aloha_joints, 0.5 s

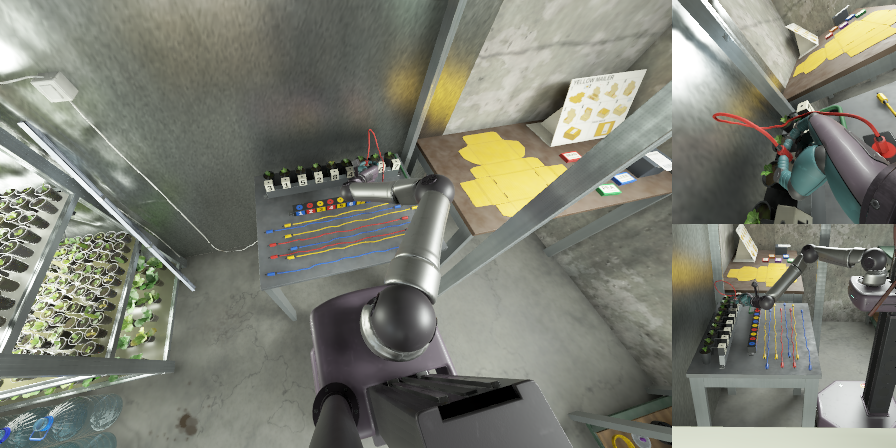R joints 36 94 52 74 12 -73 26, 758 -167 110, 96 -7 -29, -8 -100 -3, 1, tips 18 35 106, 18 58 108, 7 45 62, -10 44 56, -22 42 50. Torso joints 743. Base. Head -12 58. Camera 10 138 854, 52 -11 -85, -21 -98 0
[0.635, 1.648, 0.916, 1.294, 0.205, -1.277, 0.459, 0.01, 0.018, 0.035, 0.106, 0.018, 0.058, 0.108, 0.007, 0.045, 0.062, -0.010, 0.044, 0.056, -0.022, 0.042, 0.050, 0.743, 0.000, 0.000, 0.000, -0.217, 1.013]

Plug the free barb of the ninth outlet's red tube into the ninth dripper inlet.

[0.627, 1.665, 0.908, 1.277, 0.198, -1.274, 0.468, 0.00, 0.019, 0.055, 0.095, 0.023, 0.037, 0.091, 0.007, 0.045, 0.063, -0.010, 0.044, 0.056, -0.021, 0.041, 0.051, 0.743, 0.000, 0.000, 0.000, -0.216, 1.013]
